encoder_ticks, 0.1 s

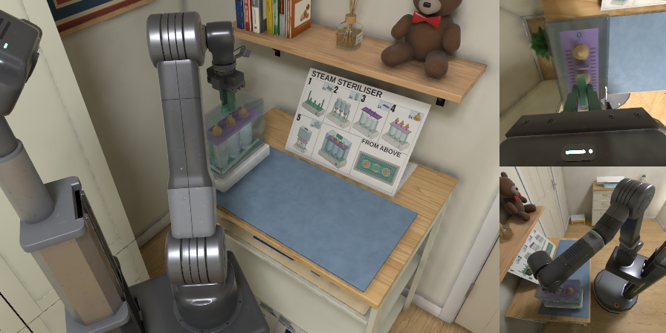R joints -69 36 68 0 76 41, 314 494 1019, 0 0 -100, 47 -88 0, 16. Torso joints 424. Base. Camera -7 -545 1698, 26 71 -65, 92 -38 -6
1258,2460,2824,2051,2907,2517,16,424,0,0,2048

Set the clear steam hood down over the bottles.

1258,2463,2829,2051,2899,2517,0,424,0,0,2048
